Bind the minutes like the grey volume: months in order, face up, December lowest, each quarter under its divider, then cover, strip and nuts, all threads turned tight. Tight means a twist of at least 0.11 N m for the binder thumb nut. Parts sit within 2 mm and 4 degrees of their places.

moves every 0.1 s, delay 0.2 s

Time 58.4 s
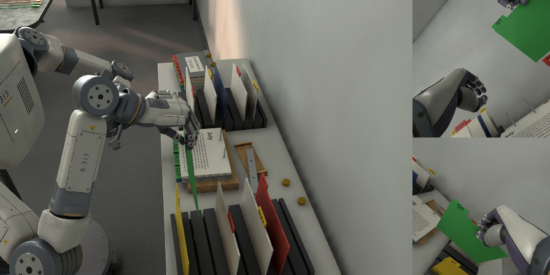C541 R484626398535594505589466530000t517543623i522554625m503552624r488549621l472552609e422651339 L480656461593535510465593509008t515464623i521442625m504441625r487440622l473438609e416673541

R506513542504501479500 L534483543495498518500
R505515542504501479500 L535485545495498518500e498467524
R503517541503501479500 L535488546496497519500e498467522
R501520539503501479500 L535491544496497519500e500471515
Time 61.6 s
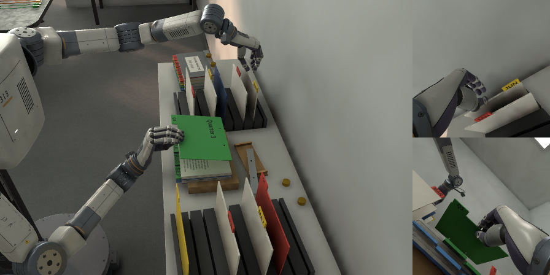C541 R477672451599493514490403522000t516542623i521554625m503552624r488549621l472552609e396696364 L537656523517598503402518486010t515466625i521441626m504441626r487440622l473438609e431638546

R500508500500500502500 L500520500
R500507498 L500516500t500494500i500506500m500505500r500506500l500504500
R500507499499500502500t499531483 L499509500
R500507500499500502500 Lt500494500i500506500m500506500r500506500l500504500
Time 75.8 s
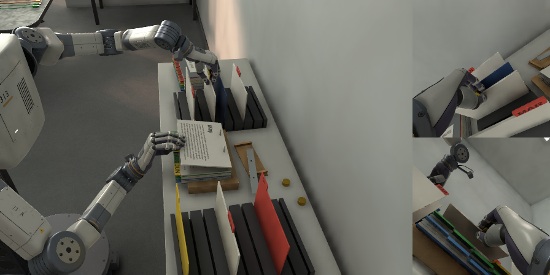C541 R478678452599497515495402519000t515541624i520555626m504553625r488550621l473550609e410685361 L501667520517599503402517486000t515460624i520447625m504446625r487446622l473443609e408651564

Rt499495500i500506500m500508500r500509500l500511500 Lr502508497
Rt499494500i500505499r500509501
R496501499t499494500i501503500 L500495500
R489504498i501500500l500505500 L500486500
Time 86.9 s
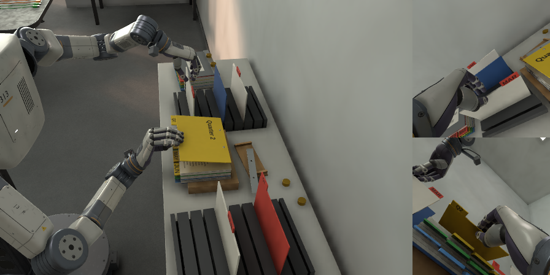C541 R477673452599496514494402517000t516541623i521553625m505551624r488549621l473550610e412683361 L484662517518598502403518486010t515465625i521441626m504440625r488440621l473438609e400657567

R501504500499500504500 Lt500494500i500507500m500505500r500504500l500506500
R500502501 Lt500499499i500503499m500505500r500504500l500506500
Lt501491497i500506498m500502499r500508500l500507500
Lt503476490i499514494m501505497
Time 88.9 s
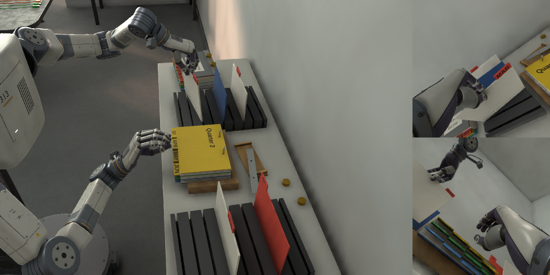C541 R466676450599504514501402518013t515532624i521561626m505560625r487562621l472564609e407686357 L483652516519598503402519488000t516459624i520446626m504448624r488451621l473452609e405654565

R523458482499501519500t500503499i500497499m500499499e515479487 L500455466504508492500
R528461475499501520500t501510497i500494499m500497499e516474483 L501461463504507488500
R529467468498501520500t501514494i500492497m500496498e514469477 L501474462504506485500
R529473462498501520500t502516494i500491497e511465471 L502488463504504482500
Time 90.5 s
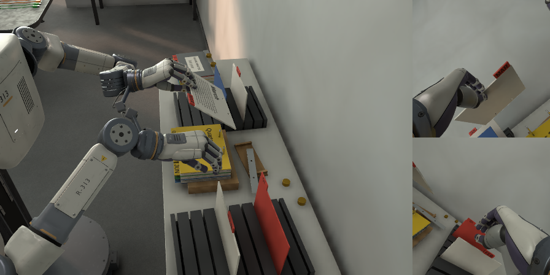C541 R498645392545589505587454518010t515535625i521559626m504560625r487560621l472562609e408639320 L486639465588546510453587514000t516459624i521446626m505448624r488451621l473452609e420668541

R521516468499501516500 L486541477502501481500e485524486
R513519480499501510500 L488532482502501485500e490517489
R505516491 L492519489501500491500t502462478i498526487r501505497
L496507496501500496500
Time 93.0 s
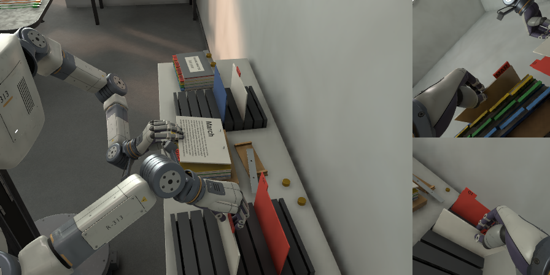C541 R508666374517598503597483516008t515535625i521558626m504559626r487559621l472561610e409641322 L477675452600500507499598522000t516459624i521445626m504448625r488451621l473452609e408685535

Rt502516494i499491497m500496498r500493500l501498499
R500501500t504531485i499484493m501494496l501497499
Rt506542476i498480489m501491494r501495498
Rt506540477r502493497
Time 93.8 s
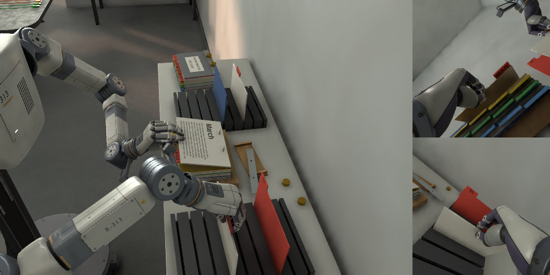C541 R507667374517599503597483516000t515540624i522553626m505553625r487553622l472556609e409641321 L477676452600504507494598521000t516460625i521445627m504447625r488450621l473452609e408685535

L500501500500500499500t499507499i500492499m500490500r499486502l499489500
Lt499507499i500493499m500493501r500491500l499487501
R500495500 L496502500t499506499i500497499m500496500r500494500l500491500
R500487500m499490495r502492496 L489504499t499503499l500494500
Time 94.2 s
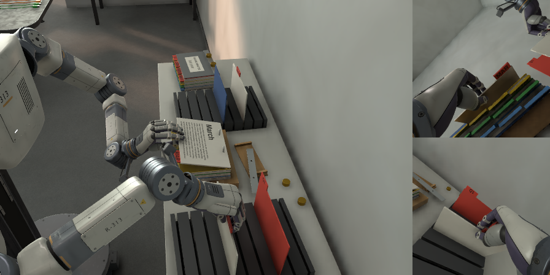C541 R507667374517599503597483516000t515540624i522553626m506553625r487553622l473555609e409641321 L477676452600504507494598521010t516466625i521440626m504441625r487442623l472445609e408685535

R499473502 L478504498i500502500
R498462504500500498500 L467502496t499499500
R493454510500498495500 L467490497499499503500t499498500e490504503
R487454519500496491500 L478472500498498510500t500497501e497500503
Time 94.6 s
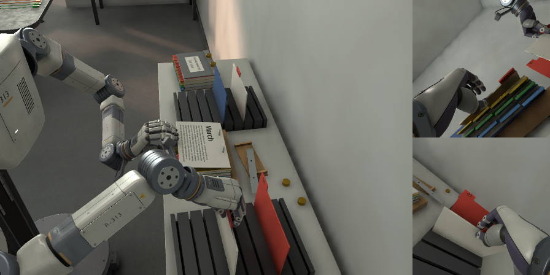C541 R507660374517598503597483517000t515540624i522553626m504553625r488553622l473555609e410639321 L471677452600504507495598521017t515471624i521438626m504439625r487439622l472437609e406687535

R482456526500495489500t504538478i497476488m501492496r500497498 L498459506496498515500t501498499i500502499r500501500l500502500e505495504
R479458529500494487500 L519457513496498517500t502486496i500509497m500503499e512489504
R479460531500493486500 L533460520495497517500t501494499i500504499m500501500e518483506
R479462534500492485500 L538462527495497518500t502485496i499508498m500503499e520478510
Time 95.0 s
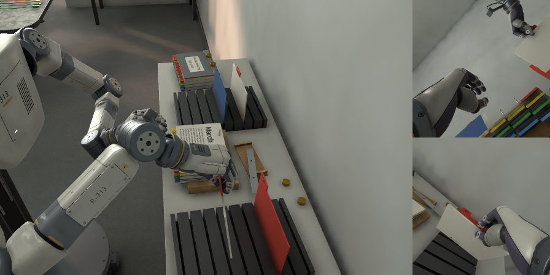C541 R502642382529596504593471522000t516541624i522554626m504552625r488551621l473553608e410635321 L465666453598519509480596517013t515467624i521440625m504439625r487439622l472437609e404687536

R481469538501494484500 L538467533495497518500t502478491i499510496m500506498e519474515
R484481541501496483500 L536472539495497519500t499502501i500498501m500500501e515471520
R488495545502498482500 L535477544495497519500t499510504i501495502e510469523
R491505546502499481500 L534480546495497519500e507468525
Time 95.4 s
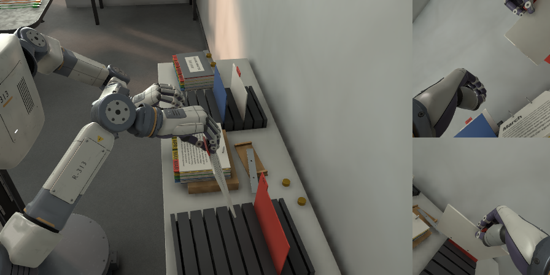C541 R495627399551586507581449530000t516541624i522554626m504552625r487551620l473553608e412633322 L482652466588546511453588510000t515454621i521445624m504444623r488440622l472438609e413676542

R493511545503500481500 L534484547495497519500e504468524
R494515545503501480500 L534486548495496519500t500503500i500499500e503468523
R493517545503501480500 L534489548495496519500
R491520544503501480500 L534492547494497519500
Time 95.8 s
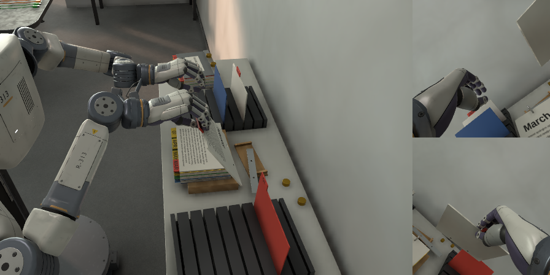C541 R493629415569572509567432529000t516541624i522554626m504552625r487551620l473553608e416640328 L494646482574566511433575503009t515465625i521441626m504441625r488440622l472438609e415666550

R490523541503501480500 L535496546494497519500
R487527540503501480500e498545533 L537499545494497519500
R485531537503501480500e492544531 L538503543495497519500
R482535534503501481500e487543529 L538506543495497519500
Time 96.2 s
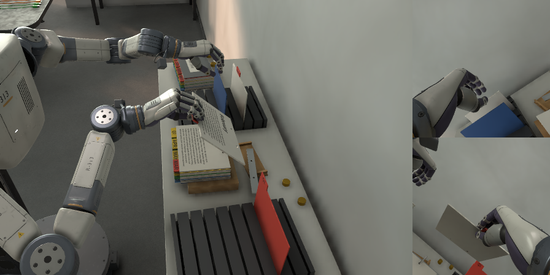C541 R490637432586550510546415526000t516541624i522554626m504552625r487551620l473553608e420657341 L507644500554584509416554495010t515466624i521441625m504441625r488440622l472438609e416656555

R480538529503502482500e483540526 L537509540495497519500
R478539527503501483500t503538478i497475487r501497499e483534524 L537512539495497519500
R480535523502501485500e485527521 L531515532496497515500
R486527517501501488500e490518516 L519519519498498509500
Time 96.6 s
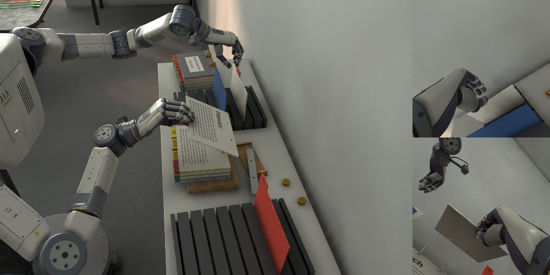C541 R484651446596527510524405522000t516541624i522554626m504552625r487551620l473553608e416674353 L522647517529596505405529489010t515466624i521441625m504441625r488440622l472438609e422648553

R491516510501500493500 L508517508
R495506505 L502509502
R499501501500500499500
L499501499500500500500
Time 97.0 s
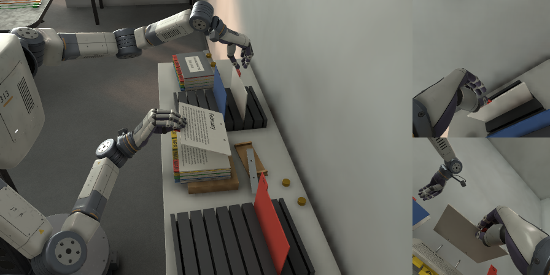C541 R479660452599513510511403520000t516541624i522554626m504552625r488551621l473553608e412683360 L529653524517598502403517486010t515466624i521441625m504441625r488440622l472438609e427645549

hold
hold
hold
R498511498502499494500
R496522497505498489500
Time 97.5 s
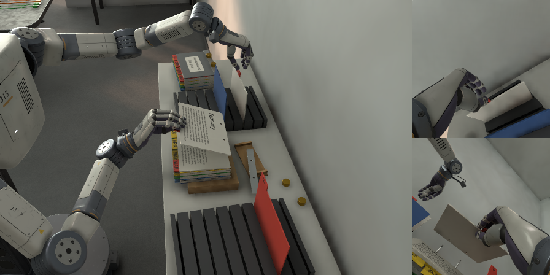C541 R479660452599513510511403520000t516541624i522554626m504552625r488551621l473553608e412683360 L529654524517598502403517486010t515466624i521441625m504441625r488440622l472438609e427645549

R496529497505497487500t502537479
R496525499505497488500
R497518499
R498510500501500497500 L500501500
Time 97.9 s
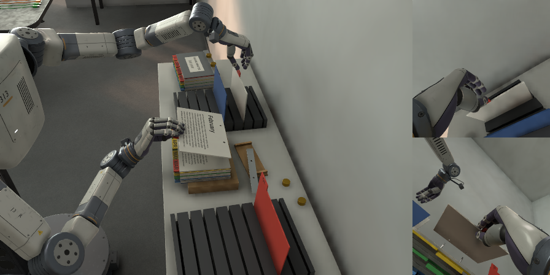C541 R477666451599501512499401516000t516541624i522554626m504552625r488551621l473553608e409685360 L529654524517598502403517486010t515466624i521441625m504441625r488440622l472438609e427646549

R500506500500500499500 L499509499
R500506500 L498519499
R501506501500500501500 L498525500
R500505501 L499524500
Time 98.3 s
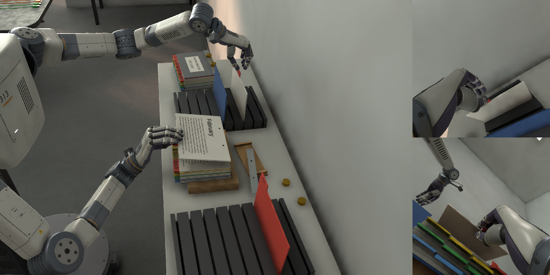C541 R477672451599494514492401514000t516541624i522554626m504552625r488551621l473553608e408686362 L529655524517598502403518486010t515466624i521441625m504441625r488440622l472438609e427646549

R500504500500500502500 L499521500
R500504498500500503500 L500516500t500496500i500505500m500505500r500505500l500505500
R501504499499500504500 L499509500
R500503500499500504500 Lt500496500i500506500m500505500r500506500l500505500
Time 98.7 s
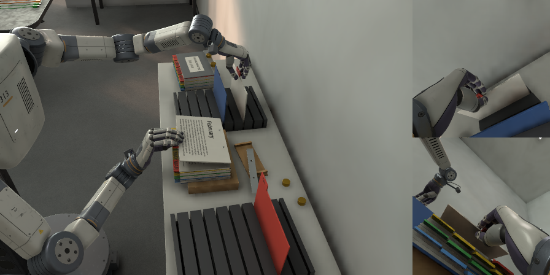C541 R477674452599496514494401513000t516541624i522554626m504552625r488551621l473553608e408687362 L528665523517598502403517486010t515466624i521441625m504441625r487440622l472438609e424651550

R500502501500500503500 L499500500t500496500i500506500m500505500r500506500l500505500
Lt501493498i499504498m500502499r500506500l500506500
Lt503478491i499511495m500505497r501504498
R500499500 Lt505464481i498516491m501507495r501506497l501502499
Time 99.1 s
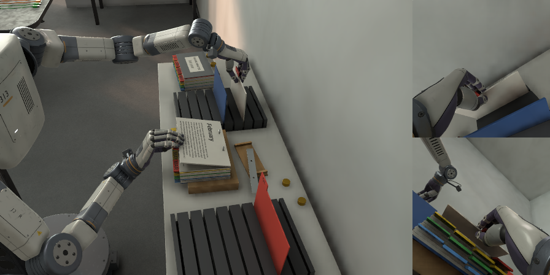C541 R477676451599501514499401514000t516541624i522554626m504552625r488552621l473553608e407687362 L528667523517598502403518486001t515463625i521447626m504447626r487447622l472445609e423652550

L500500500500500500500t505462478i499518490m501508495r501506497l502503499
Lt505462478i496519490m501509495r501505498
Rt501529486i498480491m501494497r500497499 Lm500509496l500502499
R500499500t500510497i499493498m500498499r500499500 Lt505463479r501506497l501503499
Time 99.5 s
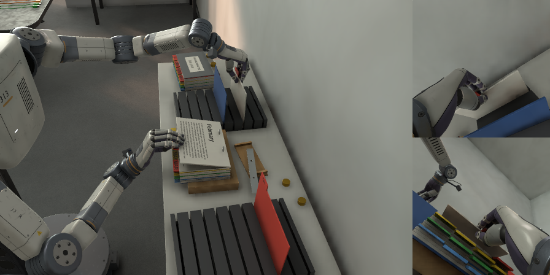C541 R477676452599501514499401514000t516541624i522554626m504552625r488551621l473553608e407687362 L528667524517599502402517487000t516461624i525449625m505448624r487448622l473446609e423652550

R500499500499500501500t500499500i500501500m500501500r500501500l500501500
Rt500497500i501503500m500503500r500503500l500504500
R500501500500500500500t500496500i501506500m500505500r500505500l500506500
Rt500493500i500508500m500507500r500508500l500507500
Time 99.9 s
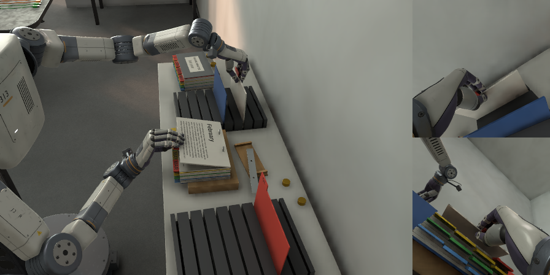C541 R477675452599501514499401514000t515539625i521555626m504553625r488552621l473553608e407687361 L528667523517599502402517487000t516461624i523448625m505448625r488447622l472446609e423652550

R498502500t500493499i500505499l499507501
R492503499t500494499i500501499e499500498
R484504497r500502500 L500498500
R473503496t499499500i500499500 L500490500
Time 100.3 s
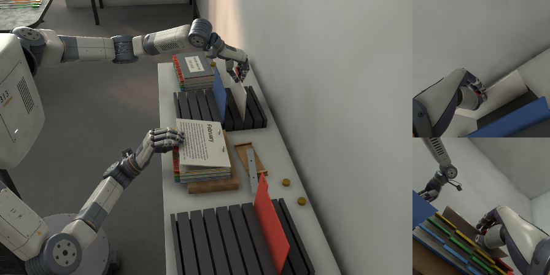C541 R477676452599501514499401514014t515532625i521562626m504560625r488559621l473561609e407687361 L528667523517599502402517487000t516461624i523448625m505448625r487448622l472446610e423652550

R465498495t499501500 L500479500
R471481494500501506500t499502500 L499464497500500498500
R487464493499501513500t500505500i500498500m500498500r500499500l500499500e497497488 L497455492501501497500l502504499e507482500
R511455490498501518500e509488489 L494450482503504493500e505483502
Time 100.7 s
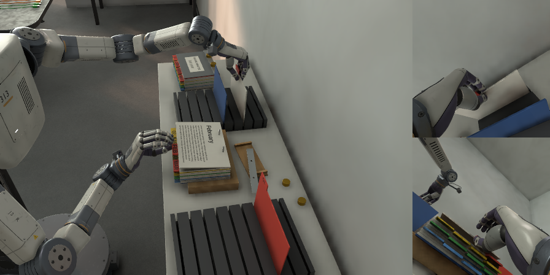C541 R467677450599502514500401514018t515528624i521561625m504561625r488561621l472563609e403689359 L528663524517599502402517487000t516461624i523448625m505448625r487447622l472446610e424650550

R529455486498501520500t501504499i500497499e519481491 L491451473504506489500l500501500
R539459479498501520500t502513496i499492497m501496498e523476488 L489452467505508487500
R541465473498501520500t500503499i500498499m500499499e523470484 L488453465505508486500
R541472467498501520500t501509498i499496499m500497499e520466478 L483461462505507484500
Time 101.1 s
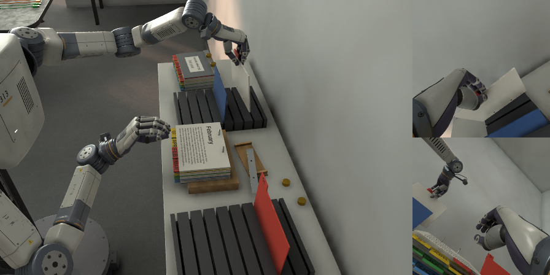C541 R469662446596523512521404515011t515533624i521559625m504559625r488560621l472562609e405686354 L526645517526596504404526493000t516460624i523447625m505448625r488449621l474449609e426644550

R540476462499501519500t501512496i500494498m500497499e517462474 L477471459505506483500
R540480458499501519500t501513495m500496499 L469486457505505481500
R539483456498501519500t499491503i500505502m500503501 L465499456504503480500
R539486455498501519500 L461509455504502480500
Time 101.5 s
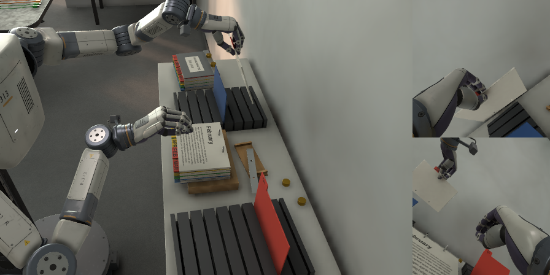C541 R485650433587549510547413517000t516543621i521554624m504556624r488560621l472562609e413672346 L519628502547588507412547504000t516460624i523447625m505448625r488449621l473449609e427643550

R539489456498501519500 L460514455503501480500
R540492456499502520500m500502501e505461481 L461518456503501480500t503464479i497521489r501503499l500501499
R542494456499502520500e506462486 L462521456503501480500
R543497457498501520500 L464525458503501480500
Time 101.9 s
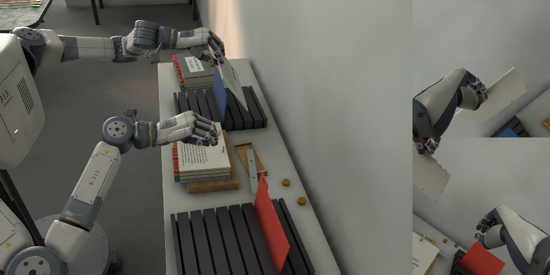C541 R500645415571570508568429518008t515535624i521558625m504559625r488560621l472562609e416657335 L505629485570571509429569510000t516460624i523447625m505448625r488449621l473449609e423653550

R543501459498501521500 L467529460503501480500e489538481
R544505461499501521500 L471535463503501480500t503465480i499524488l500499500e485537482
R544508462499501520500 L475539466503501480500e483535482
R543510463498502520500 L479543469503500481500e481533483
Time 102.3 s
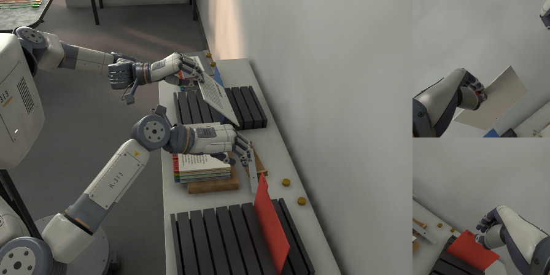C541 R518645395546589505587454517010t515534624i521559625m504559625r488560621l472562609e421640333 L489639467589545510454588513000t516459623i520445626m504448625r488450621l473450608e418671541

R540513466498502518500 L482543472503500482500e482528484
R528517477499501513500 L486537478502501485500e487520487
R515520488499500507500 L490526485502501489500
R505514496 L495513492
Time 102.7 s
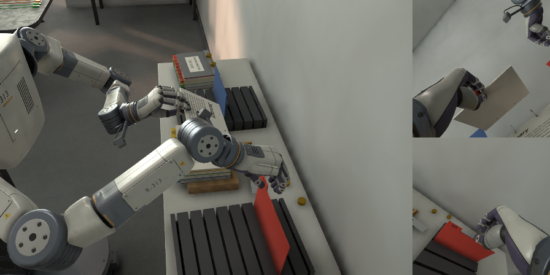C541 R531648382523597503596476516010t515534624i521559625m504559625r488560621l472562609e427633340 L481653456597524511475595516000t516459623i521445626m504448625r488450621l473449608e412681536

R501506499
hold
R499501500
Lt502466481
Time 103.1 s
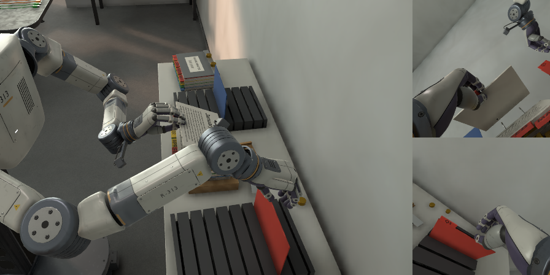C541 R535654378517598503597482516010t515534624i521559625m504559625r488560621l472562609e429633343 L478660452599514510484597517000t516459623i521445626m504448625r488450621l473449608e410684534

hold
hold
L498509501501501494500
L497518501502502488500
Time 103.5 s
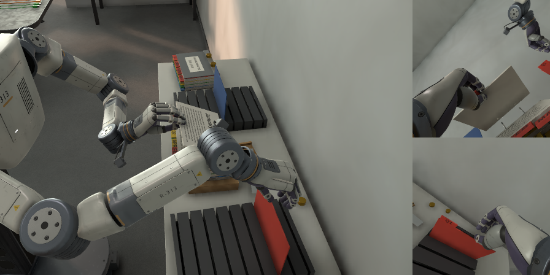C541 R535654378517598503597482516010t515534624i521559625m504559625r488560621l472562609e429633343 L478660452598514510484597518000t516459623i521445626m504448625r488450621l473449608e410684534

L497524501503503485500
L497521500503503487500
L498515500502502492500
R500501500 L499509500
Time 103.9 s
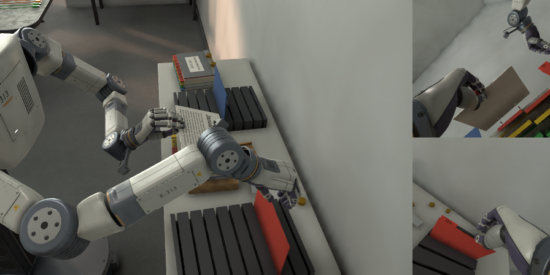C541 R535654378517598503597482516010t515534624i521559625m504559625r488560621l472562609e429633343 L478665452600501508497598520000t516459623i521445626m504448625r488450621l473448608e408685535

R499510500 L500506500
R499520499 L500506500
R499525499 L500505500
R500524500 L500504500
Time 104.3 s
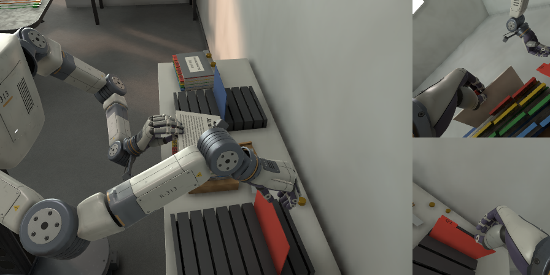C541 R535655378517598503597482516010t515534624i521559625m504559625r488560621l472562609e429634343 L477670452600494506505598521000t516459623i521445626m504448625r488450621l473448608e407686535

R500520501 L500503500
R499516500t500505500i500495500m500495500r500496500l500494500 L500502499
R498509500 L500502499
R498503499t500505500i500494500m500495500r500496500l500494500 L500502500
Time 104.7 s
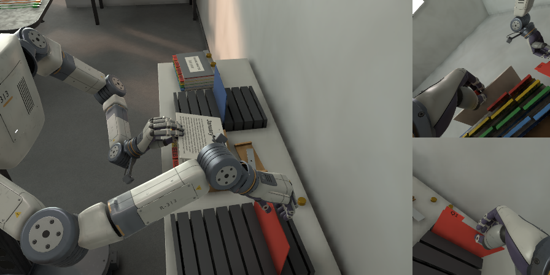C541 R535665378517598503597482516010t515534624i521559625m504559625r488560621l472562609e428639342 L477671452600494506504598521000t516459623i521445626m504448625r488450621l473449608e407686534

Rt500505500i500495500m500494500r500496500l500495500
Rt500501500i500498500m500499500r500494500l500494500 Lt501466481r500502499
Rt501515494i500492496m500497498r500493500
Rt504529485i499484492m501494495r500493499
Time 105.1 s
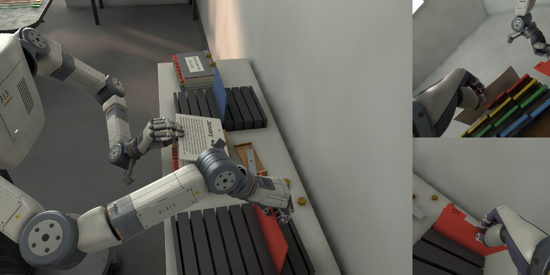C541 R534667378517598503597482516001t515538625i521554626m504554626r488556621l472555610e427640342 L477672452600494506504598521000t516459623i521445626m504448625r488450621l473448608e407686534

Rt506539477i499480489m501490494r501495498
Rt505537478m501491495r501493497l501498499 Lt500482493i499513495m500505498r500501499
Rm500490495l501497499 L500499500t501500500i500501500m500501500r501500500
Rt505536479i499479489 Lt500502500i500498500m500498500r500498500l500498500
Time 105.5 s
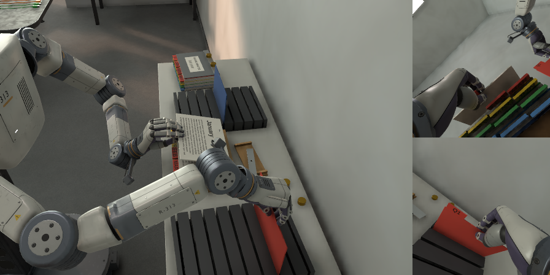C541 R534667378517598502597482516000t515541624i520552625m504553624r487553622l472551610e427640342 L477672452600494506504598521000t516459623i521445626m504448625r488450621l473448608e407686534

L500500500t500503500i500496500m500496500r500496500l500496500
R500500500r502492496 L499501500t499505500i500493500m500491500r500492500l499493500
Lt499506500i499495499m500493500r500491500l499493501
L496502500t498506500l500492501
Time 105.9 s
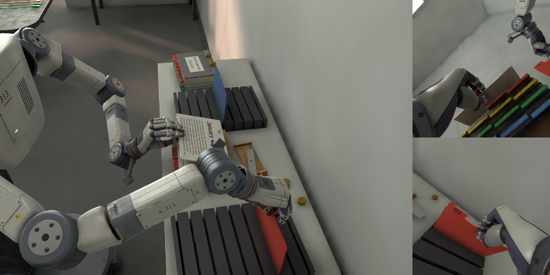C541 R534667378517598502597483517000t515541624i521552625m503552624r486552622l472550609e427640342 L477672452600494506504598521003t517463624i522443626m504446625r488448621l473447608e407686534

L489504499i499500500r499497500l500495501
R500495500 L478504497l500497500e494503502
R500486500i498480490m502492496l500498499 L467502496t499500500i500501500
R499473502 L467490497499500503500
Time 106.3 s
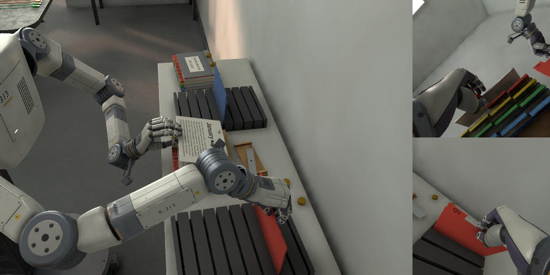C541 R534667378517598502597482517000t515541624i521552625m503552624r487552622l472550609e427640342 L475673452600494506504598521016t515470624i521438625m504439625r488439621l473438609e406687534

R497462504500501499500 L476473500497499510500t500498500
R493455510500499496500 L494462506495497516500t501497500i500502500m500501500r500501500l500501500
R487454519500496492500e497486491 L513460513495497519500t502486496i500508498m500504499e507493503
R482457526500494489500t504535480i499477488r501497498 L525465519495497520500t501495499i500502499m500501499e514487506
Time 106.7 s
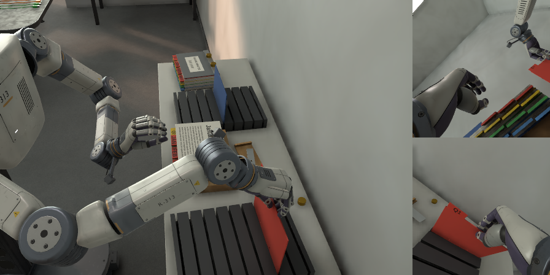C541 R534658379518598503597482517000t515541623i520552625m504552625r487551622l472549609e428636342 L464669451600500507499598520016t514470624i521439625m504439625r487439621l472437609e402689536

R480458530500493488500 L529467526495497520500t502485495i500507497m500504498e516483510
R478460532500493487500 L527472532495497520500t500502501i500499500m499500500e515480514
R476461533500493486500 L526476537495497520500t500493498i500504499m500503500
R472469536501494485500 L526479542495497520500t501487494i499508497m500504499
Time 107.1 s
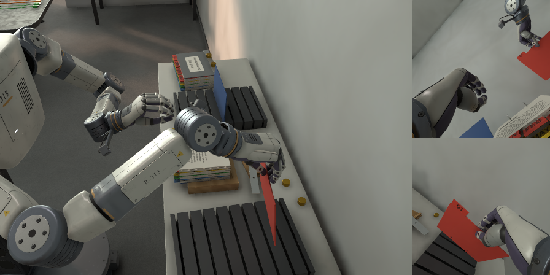C541 R528640388531595504592469524000t516542623i521553626m504551624r488549620l472548608e426632338 L471656459595528510471595513003t516461622i521444624m504442624r487440621l472438609e406684538

R469482539501495483500 L525482545495497520500t499507502i500495502m500498501e507470526
R466496540502498482500 L524485546495497520500e505467528
R464506540502499481500 L524487545495497520500t500510504i501495502e504467526
R463512540503500481500 L525490545494497521500
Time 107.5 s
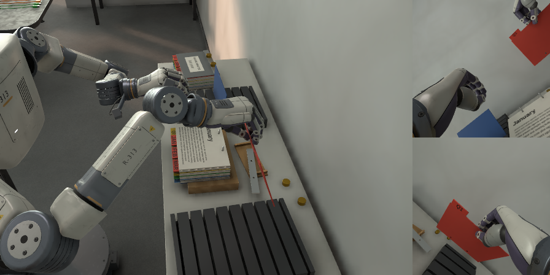C541 R518627403550586507581450531000t516542623i521553626m504551624r488549620l472548608e424633336 L482648475584554511445584506000t515456621i520446624m504445624r487440621l472438609e411674547

R463515541503500481500 L526492545494497521500t500501501
R465517540503501481500 L526496543495497520500
R465520539503501480500 L527499542495497520500
R466523537503501480500 L527503540495497520500
